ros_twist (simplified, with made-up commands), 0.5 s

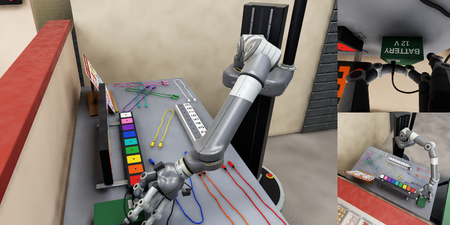R 895 -66 877, 51 -64 -58, 78 63 -2, 4, tips 0 -16 159, 30 95 177, 0 11 161, -30 95 176. Base. Camera 1370 367 1535, -74 -47 -48, -53 85 -1

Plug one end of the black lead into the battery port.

twist: {linear: {x: 0.000, y: 0.000, z: 0.000}, angular: {x: 0.00, y: 0.00, z: 0.00}}
gripper: {position: 0.014}
thumb: {thumb_x: 0.000, thumb_y: -0.046, thumb_z: 0.024}
index: {index_x: 0.000, index_y: 0.050, index_z: -0.033}
middle: {middle_x: 0.000, middle_y: 0.070, middle_z: 0.040}
ring: {ring_x: 0.000, ring_y: 0.053, ring_z: -0.036}
cmd_vel: {linear: {x: 0.000, y: 0.000}, angular: {z: 0.000}}
